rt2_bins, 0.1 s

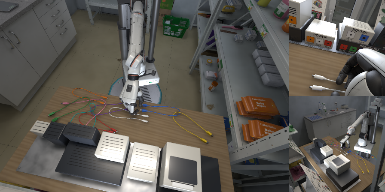R 549 -94 45, 20 25 -95, 77 -64 0, 9, tips 24 45 155, 25 89 157, 9 62 105, -14 57 94, -30 56 84. Base. Camera 963 -202 810, -54 18 -82, 23 97 5

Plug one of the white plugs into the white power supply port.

0 128 129 125 128 128 129 239 128 128 128 128 128 128 128 128 128 128 128 128 128 128 128 128 128 128
